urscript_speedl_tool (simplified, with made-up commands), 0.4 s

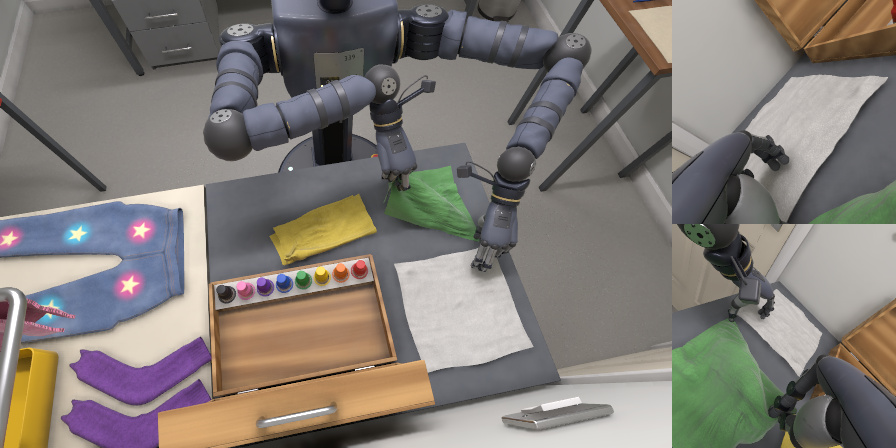R 137 744 463, 0 100 1, 38 1 -92, 0, tips 10 48 121, 23 48 125, 6 64 123, -10 43 56, -22 42 51. L 334 842 315, -3 99 -15, 20 15 97, 68, tips 16 -5 125, 23 -88 125, 7 -88 125, -9 -40 66, -22 -39 59. Base. Camera 863, -1 91 42, 100 1 0

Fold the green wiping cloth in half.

right: speedl(in_tool([0.000, 0.006, 0.003, -0.01, 0.00, 0.00]), a=5)
right: rq_move(255)
right: set_thumb([0.000, 0.000, 0.000])
right: set_index([0.000, 0.000, 0.000])
right: set_middle([0.000, 0.000, 0.000])
right: set_ring([0.000, 0.000, 0.000])
right: set_little([0.000, 0.000, 0.000])
left: speedl(in_tool([-0.008, -0.009, 0.003, 0.00, 0.00, 0.00]), a=5)
left: rq_move(81)
left: set_thumb([0.000, 0.000, 0.000])
left: set_index([0.000, 0.000, 0.000])
left: set_middle([0.000, 0.000, 0.000])
left: set_ring([0.000, 0.000, 0.000])
left: set_little([0.000, 0.000, 0.000])
set_base([0.000, 0.000, 0.000])
